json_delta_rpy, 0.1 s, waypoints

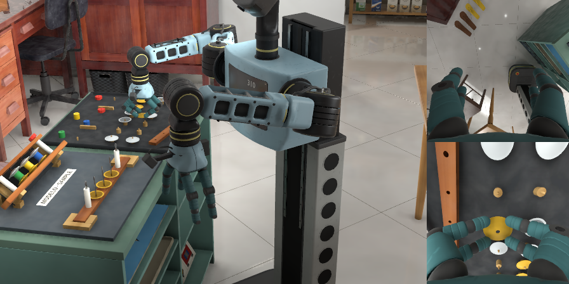R 209 -530 47, 0 0 -100, 74 -67 0, 19, tips 19 -18 109, 19 18 109, -19 18 109, -19 -19 109. L 518 402 277, 0 0 -100, 0 -100 0, 112, tips 19 66 131, 19 -66 131, -19 -66 131, -19 66 131. Base. Camera 1031 1414 947, -45 -78 -43, -86 50 -2

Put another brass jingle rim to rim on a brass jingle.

{"right": {"position": {"x": 74.7, "y": 89.3, "z": 33.0}, "rotation": {"roll": 0.2, "pitch": 0.3, "yaw": 0.5}, "grip": 0.14, "thumb": {"thumb_x": 0.0, "thumb_y": 0.9, "thumb_z": -0.7}, "index": {"index_x": 0.0, "index_y": -2.7, "index_z": -1.1}, "middle": {"middle_x": 0.0, "middle_y": -3.7, "middle_z": -1.9}, "ring": {"ring_x": 0.0, "ring_y": 2.2, "ring_z": -0.9}}, "left": {"position": {"x": 1.0, "y": 0.7, "z": -0.6}}, "base": {"forward": 0.0, "left": 0.2, "turn_left": 0.0}}
